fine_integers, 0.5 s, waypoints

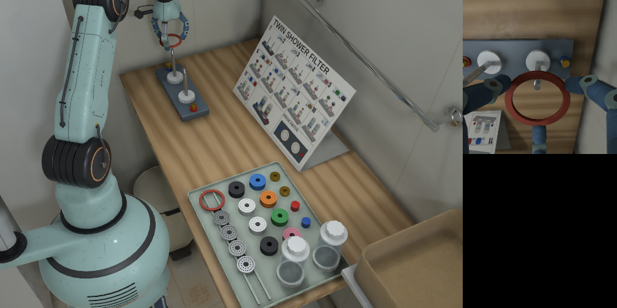R 491 -335 1045, 0 -1 -100, 92 -40 1, 69, tips 0 -44 146, 34 20 146, -38 21 147. Base. Camera -811 -107 1950, 63 -22 -75, -32 -95 1
49132,-33458,104473,26243,17152,-7,6860,0,-4358,14613,3400,1985,14642,-3843,2133,14658,0,0,0

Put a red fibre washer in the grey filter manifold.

49076,-33551,97999,26289,17181,101,5410,0,-3830,14557,2871,1538,14541,-3209,1592,14558,-9,-2,0
